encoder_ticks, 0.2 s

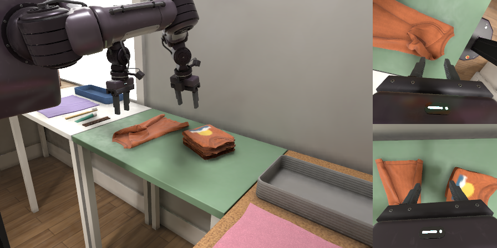R joints 102 17 -116 69 -64 8 139, 644 -117 142, 24 0 -97, 8 -100 2, 70. L joints 109 18 -116 105 -66 13 98, 435 47 131, -1 0 -100, -97 -23 1, 46. Torso joints 735. Base. Camera -192 -777 482, 72 58 -38, 63 -78 2
3214,2244,726,2832,1317,2136,3633,70,3290,2256,728,3240,1293,2193,3166,46,735,0,0,2048

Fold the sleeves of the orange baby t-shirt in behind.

3215,2244,726,2832,1316,2137,3633,70,3291,2255,723,3223,1293,2195,3213,35,734,0,0,2048
